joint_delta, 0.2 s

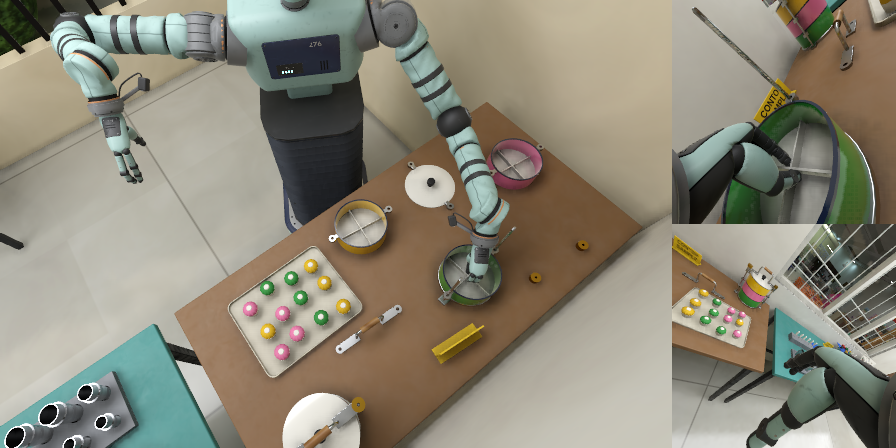R joints -32 92 65 129 116 -90 62, 366 -389 334, 0 0 -100, 100 0 0, 81, tips 13 -10 103, 18 89 104, 3 90 105. L joints 38 35 -3 68 60 -66 7, 635 371 28, 9 -1 -100, -98 18 -9, 0, tips 14 -29 104, 15 -45 105, 5 -38 53. Torso joints 223. Base. Camera 905 40 1020, -43 -1 -90, 10 99 -6

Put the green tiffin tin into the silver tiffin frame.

L498501501501501502499501t500499499i500500500m500500500 B500500500
